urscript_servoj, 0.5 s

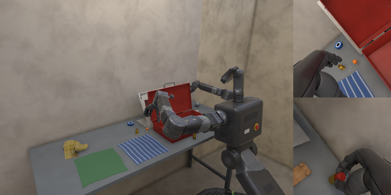R joints 90 25 -69 51 73 -63 0, 725 -189 60, 0 0 -100, 92 39 0, 14, tips 15 32 125, 23 60 125, 6 63 126, -9 41 57, -21 41 52. L joints 43 104 -17 122 92 -67 30, 399 408 171, 0 0 -100, -100 0 0, 96, tips 15 12 123, 21 -106 124, 4 -106 125, -13 -107 122, -28 -104 102. Torso joints 206. Base. Camera -646 1130 782, 79 -50 -34, -54 -84 -1
servoj([1.5778, 0.4408, -1.1995, 0.8936, 1.2780, -1.0938, 0.0038]) # right
rq_move(219) # right
set_thumb([0.015, 0.032, 0.125]) # right
set_index([0.023, 0.060, 0.125]) # right
set_middle([0.006, 0.063, 0.126]) # right
set_ring([-0.009, 0.041, 0.057]) # right
set_little([-0.021, 0.041, 0.052]) # right
servoj([0.7509, 1.8080, -0.2970, 2.1294, 1.6094, -1.1758, 0.5170]) # left
rq_move(0) # left
set_thumb([0.015, 0.012, 0.123]) # left
set_index([0.021, -0.106, 0.124]) # left
set_middle([0.004, -0.106, 0.125]) # left
set_ring([-0.013, -0.107, 0.122]) # left
set_little([-0.028, -0.104, 0.102]) # left
set_torso([0.206])
set_base([0.000, 0.000, 0.0000])

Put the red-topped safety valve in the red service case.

servoj([1.6569, 0.6086, -1.1902, 1.1519, 1.3264, -1.2381, 0.0866]) # right
rq_move(255) # right
set_thumb([0.017, 0.050, 0.119]) # right
set_index([0.022, 0.052, 0.122]) # right
set_middle([0.006, 0.053, 0.122]) # right
set_ring([-0.010, 0.042, 0.057]) # right
set_little([-0.021, 0.041, 0.051]) # right
servoj([0.7522, 1.8090, -0.2956, 2.1293, 1.6113, -1.1769, 0.5164]) # left
set_base([0.000, 0.000, 0.0001])
